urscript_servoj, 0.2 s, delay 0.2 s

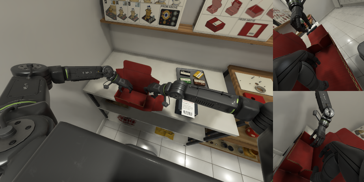R joints 73 32 -98 106 60 -28 11, 459 49 911, 10 21 -97, 30 93 23, 16, tips 14 20 91, 14 59 92, 5 37 62, -8 33 55, -18 33 50. L joints 69 60 -97 96 -68 39 120, 471 218 852, 1 -2 -100, -24 97 -2, 48, tips 13 -9 104, 18 -70 105, 3 -70 105, -10 -71 102, -23 -72 92. Torso joints 760. Base. Head 18 55. Camera 122 23 1420, 54 18 -82, 31 -95 0
servoj([1.2694, 0.5641, -1.7170, 1.8492, 1.0490, -0.4878, 0.1959]) # right
rq_move(205) # right
set_thumb([0.014, 0.020, 0.091]) # right
set_index([0.014, 0.059, 0.092]) # right
set_middle([0.005, 0.037, 0.062]) # right
set_ring([-0.008, 0.033, 0.055]) # right
set_little([-0.018, 0.033, 0.050]) # right
servoj([1.2003, 1.0523, -1.6942, 1.6722, -1.1925, 0.6856, 2.0936]) # left
rq_move(102) # left
set_thumb([0.013, -0.009, 0.104]) # left
set_index([0.018, -0.070, 0.105]) # left
set_middle([0.003, -0.070, 0.105]) # left
set_ring([-0.010, -0.071, 0.102]) # left
set_little([-0.023, -0.072, 0.092]) # left
set_torso([0.760])
set_base([0.000, 0.000, 0.0000])
set_head([0.3141, 0.9600])

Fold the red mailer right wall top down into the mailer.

servoj([1.2685, 0.5640, -1.7169, 1.8493, 1.0471, -0.4877, 0.1966]) # right
rq_move(206) # right
set_ring([-0.009, 0.033, 0.055]) # right
set_little([-0.018, 0.033, 0.049]) # right
servoj([1.0567, 0.9658, -1.6740, 1.5270, -1.1271, 0.6084, 1.9381]) # left
rq_move(101) # left
set_middle([0.003, -0.069, 0.105]) # left
set_ring([-0.010, -0.070, 0.102]) # left
set_base([0.000, 0.000, -0.0003])
